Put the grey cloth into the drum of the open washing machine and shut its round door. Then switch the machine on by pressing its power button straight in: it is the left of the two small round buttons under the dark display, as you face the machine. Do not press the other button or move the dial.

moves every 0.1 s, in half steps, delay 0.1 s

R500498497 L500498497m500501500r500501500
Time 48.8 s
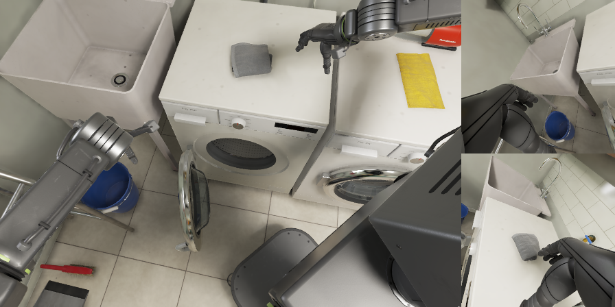C565 R550637381500600500439500579081t513490603i518589604m503590605r489590602l476588586e634570342 L438638321500600500561500421081t513510603i518411604m503411605r489410602l476412586e434576230

R508510504502500503500t500502501i500497501m500499500r500495500l500497502 L498498501504502499500t500496501i500505501m500505500r500505500l500503502
R516526513507498510500t500509502i500495501m500497500 L495494503510504500500
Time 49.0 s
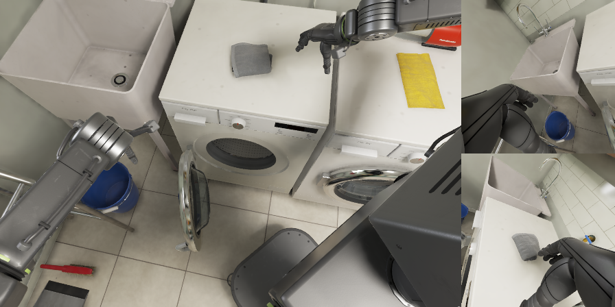C565 R550637381500600500439500579081t513490603i518589604m503590605r489590602l476588586e634570342 L438637321500600500561500421081t513510603i518411604m503411605r489411602l476412586e434576230

R527554528513498518500t500502501i500498501r500498500l500499501 L490490510519506499500i500505501m500505500r500505500l500503502
R531580540517500527500t500505501i500495501m500496500r500499500l500499501 L486486518526510499500t500494500i500505500m500505500r500505500l500504502
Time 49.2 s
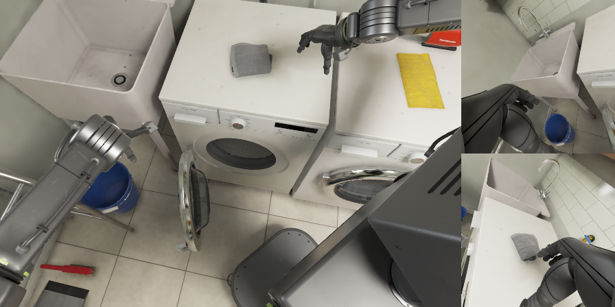C565 R552640383496600502438496579080t513494605i518585605m503588605r490585602l476585587e636573342 L437637322500600503560503420079t513507604i518416605m503415605r490415602l476415587e434576229

R521594547513504532500t500499500i500499500e551674493 L482484523532512497500t500494500i500505500m500505500r500505500
R500598549509510533500i500499500e532716487 L479484525534512496500t500495500i500504500m500505500r500505500l500503502
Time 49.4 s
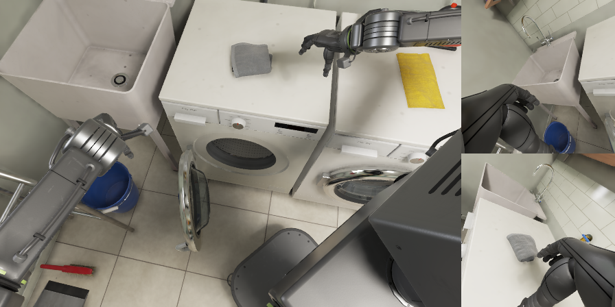C565 R554648387488599507439487578077t513495605i518584606m503586605r490586602l476585587e642584341 L436636324501599512557509419073t513504605i518419606m503418605r490418602l476417588e433578227

R483596552504514529500 L477484526534510496500t500495500i500504500m500505500r500505500
R457590557497520524500 L478484531535512497500t500494500i500504500m500505500r500505500l501503501
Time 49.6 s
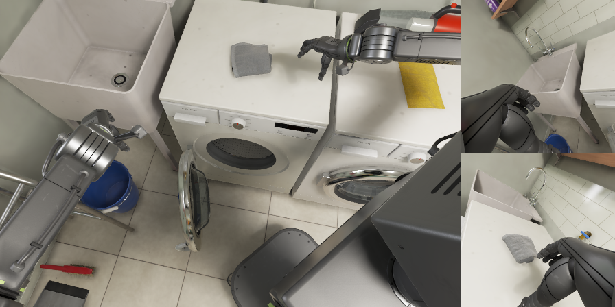C565 R554656392478597510443479580078t513494605i518584606m503585605r490585602l476584588e646601340 L434634327503598522554517418068t513501604i518421605m503421605r490420602l476418589e432580225

R435580563493524517500 L480486531537514496500i500504500m500505500r500505500l501505502
R413566567490526507500 L482490530537514496500t500495500i500504500m500505500r500505500l500506502
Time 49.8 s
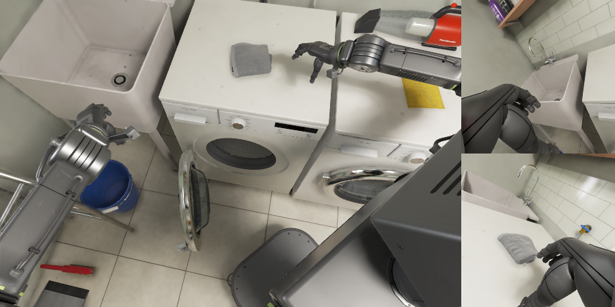C565 R550664397471595510450476583078t513494605i518584605m503585605r490585602l476584588e644621339 L432633330505595532552525418061t513497604i518424605m503424605r490424602l477422591e432583223

R399550569490526497500 L487494526534512496500t500495500i500504500m500505500r500505500l500505501
R392534572491524487500 L492496520528508498500t500495500i500504500m500505500r500505500l500505500
